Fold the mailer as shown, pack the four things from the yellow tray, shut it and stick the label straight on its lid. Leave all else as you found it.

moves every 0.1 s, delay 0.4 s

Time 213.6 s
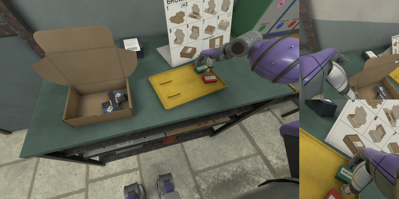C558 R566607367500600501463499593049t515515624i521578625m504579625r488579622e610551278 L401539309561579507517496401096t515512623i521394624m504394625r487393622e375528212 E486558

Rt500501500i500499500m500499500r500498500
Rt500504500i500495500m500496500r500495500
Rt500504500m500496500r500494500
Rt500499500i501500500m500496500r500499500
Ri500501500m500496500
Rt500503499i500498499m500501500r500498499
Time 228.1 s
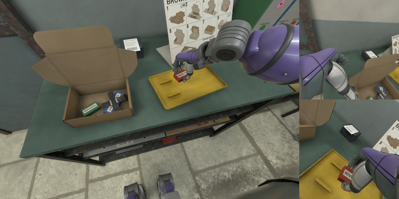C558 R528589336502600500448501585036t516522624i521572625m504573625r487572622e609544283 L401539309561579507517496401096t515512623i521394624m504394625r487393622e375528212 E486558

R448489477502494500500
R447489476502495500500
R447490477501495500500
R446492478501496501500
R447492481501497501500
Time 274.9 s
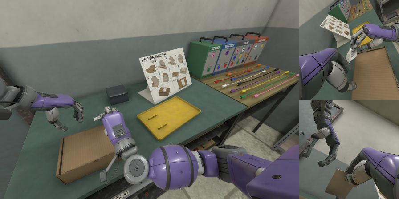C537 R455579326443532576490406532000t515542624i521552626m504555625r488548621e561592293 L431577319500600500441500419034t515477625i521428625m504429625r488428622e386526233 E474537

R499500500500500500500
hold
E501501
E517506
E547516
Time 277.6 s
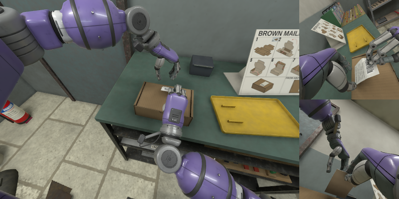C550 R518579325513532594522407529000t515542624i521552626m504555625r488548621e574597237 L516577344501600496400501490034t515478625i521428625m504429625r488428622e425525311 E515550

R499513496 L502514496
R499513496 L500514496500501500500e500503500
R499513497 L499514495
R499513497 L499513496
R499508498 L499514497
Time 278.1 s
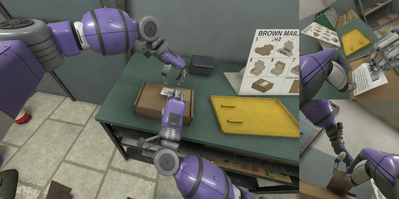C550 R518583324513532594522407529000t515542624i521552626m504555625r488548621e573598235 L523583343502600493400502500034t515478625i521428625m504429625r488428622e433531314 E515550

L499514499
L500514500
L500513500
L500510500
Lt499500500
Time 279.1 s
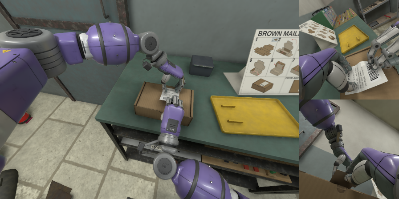C550 R518589322513532594522407529000t515542624i521552626m504555626r488548621e573599233 L523592341502600494400502501034t516478625i521428625m504430625r488428622e433535314 E515550

Rt500499500i499501500r500502500 Lm500497501
Rt500498500i500502500m500502500r500503500
Rt500498500i500503500m500503500r500503500
Rt500494500i500507500m500506500r500507500 L499510500m500497502
Rt501492500i500508500r500508500 Lt499499500
Rt501492500r500509500
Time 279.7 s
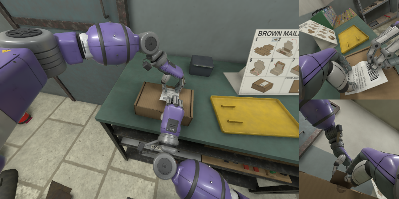C550 R518589322513532594522407529000t515540624i521553626m504555625r488548621e573599233 L523592341502600494400502501034t515478624i521428625m504430625r488428622e433535314 E515550

Rt502494500r500506500
hold
Lm499496502
Rt502500500 Lt499498500
R500501499t502501500
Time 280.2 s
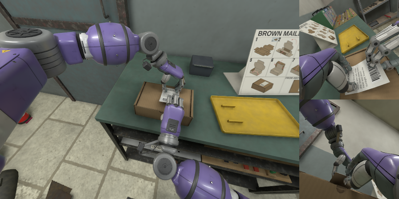C550 R518589322513532594522407529015t514532624i521561626m504561625r488558621e573599233 L523592341502600494400502501034t515478624i521428625m504430625r488428622e433535314 E515550

R500501496 Lm500495503
R499500494t502502500e503499499
R498499492t502503500
R498498487t501504500 Lt498497499
R497496480t501502499i500503500m500503500r500504500 Lm499494502
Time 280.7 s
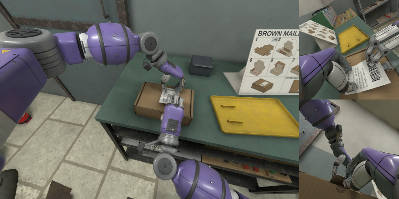C550 R518589322513532594522407529019t514528624i521562626m504562626r488561621e573599233 L523592341502600494400502501034t515478624i521428625m504430625r488428622e433535314 E515550

R496490474t501496499i500509500m500509500r500510500
R498486477t499489500i500512500m500512500r500511500 Lm499493503
R499479478t499491500r500509500
R500475478 L499508499t499499501m500493503
R500482486 L497502494
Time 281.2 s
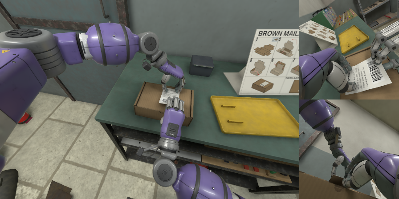C550 R517588317513532594522407528018t516530625i521562626m504562625r488562621e574599230 L523592341503600494400503501033t515477624i521428625m504430625r488428622e433535313 E515550

Re502499501 L496496487t500500501
R500499500 L494496479
L494500475t501501500
L495508482t501501500m500504499
L498513493m500505498e497502499
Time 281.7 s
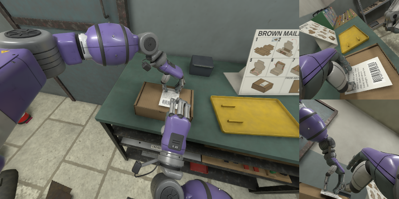C550 R517578306513532594522407529040t516520624i521574626m504574626r488575621e575600225 L523592340503600494400503501033t514476624i521428625m503428626r488428622e432535313 E515550

L499512499m501506498
R500501501 L497509498
L496502493m500505499
L495495486t501501500
L494495478t502502500m500502500
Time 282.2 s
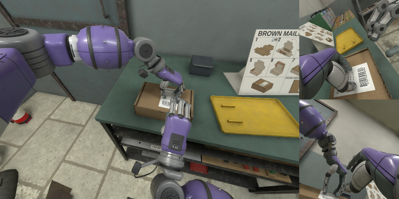C550 R517578305513532594522407529040t516520624i521574626m504574626r488575621e575599226 L521593332503600494400503501036t515477625i521428625m503425626r488428622e427534312 E515550

L493498475t501501500m500499501
L495508481
L498513493
L500511499m500499500
L499506500
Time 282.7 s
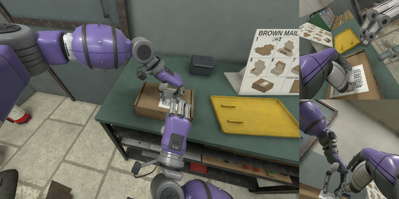C550 R516578305513532594522407529040t516520624i521574626m504574626r488575621e575599225 L519591327502600493400502501033t515478624i521428625m504430625r488428622e424532311 E515550

L499494501t499499500e499494500
L498480503499499500500m500498501e496487499
L493468514501496500500
L487465525502492501500
L483467532503489501500
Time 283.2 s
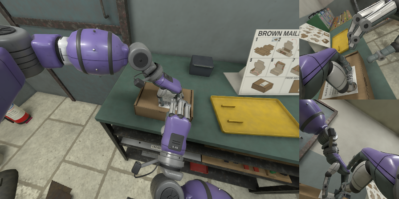C550 R517578306513532594522407529040t516520624i521574626m504574626r488575621e575599226 L518593322502600494400502501034t515478624i521428625m504430625r488428622e422533310 E515550

L482468536503488501500m500501500
L482469536503488502500
L483471534503489502500e495483496
L489482521
L495493508501497500500
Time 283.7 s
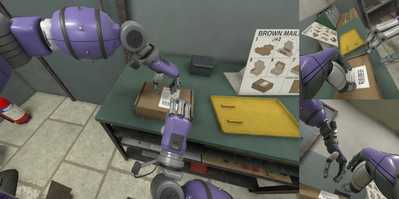C550 R516578305513532594522407529040t516520624i521574626m504574626r488575621e575599226 L513579331502600496400501491034t515477624i521428625m504428626r488428622e419525309 E515550

hold
hold
R498489494t499498500i500502500m500502500r500502500 L492493499t500503500i500498500m500497500r500497500
R497477488t499492500i500507500m500507500r500507500 L483487499t500508500i500492500m500492500r500492500
R495471484t500487500i500512500m500512500r500513500 L477483498t500514500i500487500m500487500r500487500
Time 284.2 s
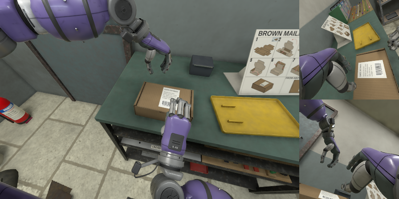C550 R516578305513532594522407529040t516520624i521574626m504574626r488575621e575599225 L506568344500600500403500477034t515477624i521428625m504429626r488428622e416520307 E515550

R496472484t500484500i500516500m500516500r500516500e492503501 L477484498t500517500i500484500m500484500r500485500
R496472484t500483500i500517500m501517500r500515500e490503502 L477483498t500518500i500483500m500483500r500483500
R497474486t500484499i500517499m501517499r500514500e489504502 L478484498t501518500i500483500m500482500r500485499
R498484491t500486498i500512498m500514499r500512500 L478484498t501516498i500485498m500484499r500483500
R499493496i500507499r500507500 L479485498r500489500
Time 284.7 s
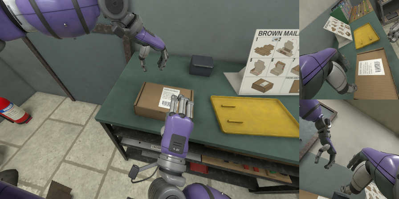C550 R515571302513532594522407529054t515513625i521581626m503581626r488582621e573600225 L501564343500600500403500476049t515485624i521421626m504421626r488420622e412519305 E515550

Rm500504500r500506500 L487490499t500504499
Lm500498500
Rr500502500
L500500500
hold
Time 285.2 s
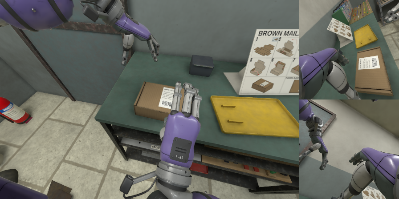C550 R514561296513532594522407529096t515489623i521605624m504605625r488604622e569602225 L489555342500600500403500476096t515511623i521398625m504395625r488394622e404517299 E515550

hold
hold
hold
hold
hold
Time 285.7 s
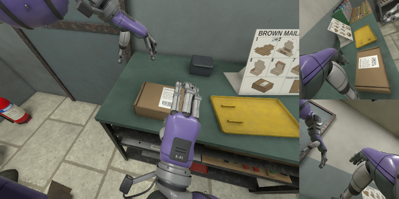C550 R514561296513532594522407529096t515488623i521606624m504607625r488607622e569602225 L488554342500600500403500476096t515512623i521399626m504393625r488394622e403517298 E515550

hold
hold
hold
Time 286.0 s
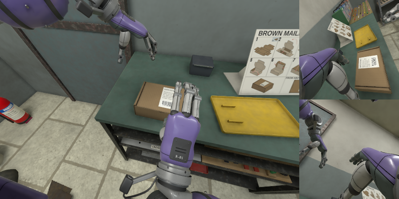C550 R514561296513532594522407529096t515488623i521606624m504607625r488607622e569602225 L488554342500600500403500476096t515512623i521399626m504393625r488394622e403517298 E515550

hold
hold
hold
hold
hold
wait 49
done
